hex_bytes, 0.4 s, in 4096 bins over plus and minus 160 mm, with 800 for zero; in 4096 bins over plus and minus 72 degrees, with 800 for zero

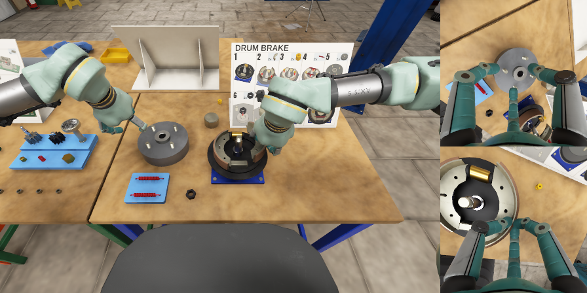R 137 437 371, 8 92 38, 97 1 -23, 0, tips 0 -10 145, 4 5 144, -6 5 143. L -260 403 416, -4 91 42, -8 -42 90, 56, tips 0 36 147, 31 -18 146, -31 -18 147. Base. Head 0 51. Camera 568, 0 78 63, 100 0 0

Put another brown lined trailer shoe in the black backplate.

7D67ED8417F480280BC5D8008008008008008008008008007FE7FF7FE8008008009B4800800800800800800800800800800800800800800
